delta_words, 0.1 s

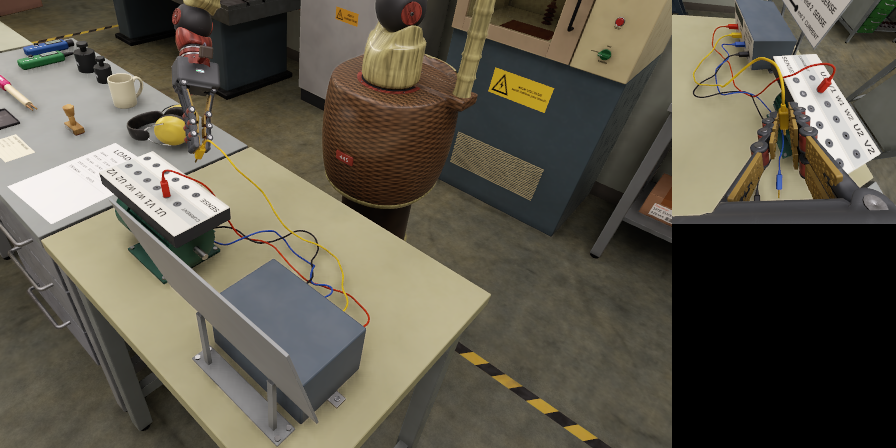R -248 541 878, 15 64 -76, -85 -30 -42, 13. Camera 757, 5 65 76, 100 -7 0

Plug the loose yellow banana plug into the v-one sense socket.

R left 9 up 24 near 40 tipnear 8 cw 3 tipright 11 close 13
